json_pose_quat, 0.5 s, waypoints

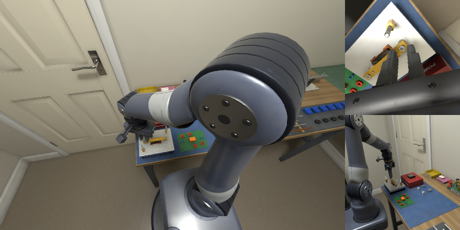R 308 218 86, 1 0 -100, 42 91 0, 17. Base. Camera 14 142 624, 60 -10 -80, -17 -99 0
{"arm": {"position": [0.308, 0.218, 0.086], "rotation": [0.004, 0.217, 0.976, -0.002], "gripper": 0.017}, "base": [0.000, 0.000, 0.000]}

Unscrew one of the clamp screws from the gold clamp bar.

{"arm": {"position": [0.308, 0.217, 0.071], "rotation": [0.003, 0.216, 0.976, -0.001]}}
